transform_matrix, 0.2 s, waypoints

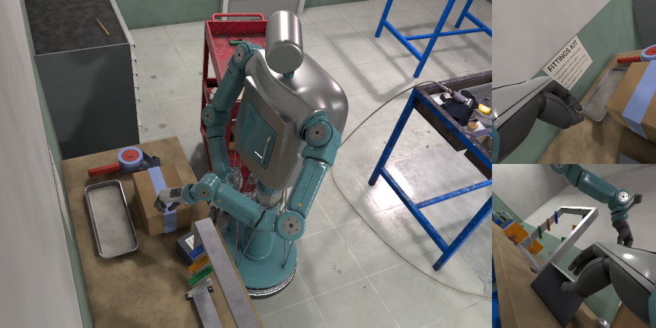R 353 120 81, 57 58 -58, 41 42 81, 26, tips 15 26 125, 21 68 125, 4 67 125. L 521 91 275, 10 -16 -98, -84 51 -17, 4, tips 15 -37 124, 22 -56 125, 4 -56 125. Base. Camera 854 954 1526, -40 -55 -73, -86 49 11
right matrix: -0.718 0.405 0.566 0.353 0.696 0.418 0.584 0.120 0.000 0.813 -0.582 0.081; gripper: 0.026; thumb: 0.015 0.026 0.125; index: 0.021 0.068 0.125; middle: 0.004 0.067 0.125
left matrix: -0.525 -0.845 0.103 0.521 -0.846 0.506 -0.165 0.091 0.087 -0.174 -0.981 0.275; gripper: 0.004; thumb: 0.015 -0.037 0.124; index: 0.022 -0.056 0.125; middle: 0.004 -0.056 0.125
base: 0.000 0.000 0.000

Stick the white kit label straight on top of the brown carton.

right matrix: -0.718 0.407 0.565 0.361 0.696 0.420 0.582 0.127 0.000 0.811 -0.585 0.081; thumb: 0.015 0.026 0.124
left matrix: -0.526 -0.844 0.103 0.521 -0.846 0.507 -0.165 0.091 0.087 -0.174 -0.981 0.275; index: 0.022 -0.056 0.126
